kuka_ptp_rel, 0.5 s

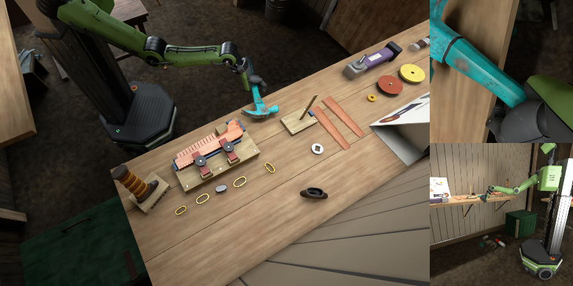R joints 51 -1 50 -59 163, 809 -159 850, 96 19 -22, -17 -22 -96, 0, tips 35 65 102, 21 41 64, 5 39 64, -10 37 59. Torso joints 615. Base. Camera 688 -826 1623, -7 43 -90, 99 15 -1

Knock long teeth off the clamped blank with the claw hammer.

PTP_REL {A1 -0.39, A2 0.16, A3 -3.61, A4 3.97, A5 0.06}
